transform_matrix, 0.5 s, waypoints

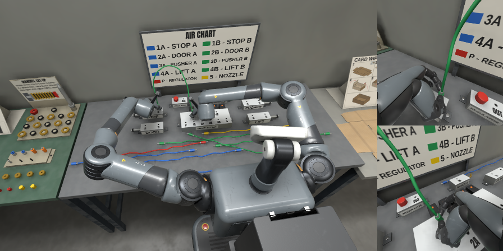R 574 129 52, 35 55 -76, 67 -71 -20, 0, tips 15 35 107, 25 57 110, 6 46 63, -14 43 56. L 646 316 65, 38 -54 -75, -74 -66 11, 2, tips 17 -33 108, 25 -56 110, 6 -46 63, -14 -43 56. Base. Camera -168 231 854, 63 -6 -77, -14 -99 -3
right matrix: 0.648 0.673 0.355 0.574 0.440 -0.712 0.548 0.129 0.621 -0.199 -0.758 0.052; gripper: 0.000; thumb: 0.015 0.035 0.107; index: 0.025 0.057 0.110; middle: 0.006 0.046 0.063; ring: -0.014 0.043 0.056
left matrix: 0.558 -0.740 0.375 0.646 -0.517 -0.664 -0.540 0.316 0.649 0.108 -0.753 0.065; gripper: 0.002; thumb: 0.017 -0.033 0.108; index: 0.025 -0.056 0.110; middle: 0.006 -0.046 0.063; ring: -0.014 -0.043 0.056
base: 0.000 0.000 0.000

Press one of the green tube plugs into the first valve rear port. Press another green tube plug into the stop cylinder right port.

right matrix: 0.647 0.678 0.348 0.575 0.441 -0.706 0.555 0.129 0.622 -0.205 -0.756 0.052; thumb: 0.018 0.047 0.102; index: 0.024 0.046 0.103; middle: 0.006 0.045 0.062
left matrix: 0.562 -0.738 0.373 0.646 -0.511 -0.665 -0.545 0.315 0.651 0.116 -0.750 0.061; gripper: 0.000; thumb: 0.020 -0.045 0.102; index: 0.024 -0.045 0.102; ring: -0.013 -0.043 0.056
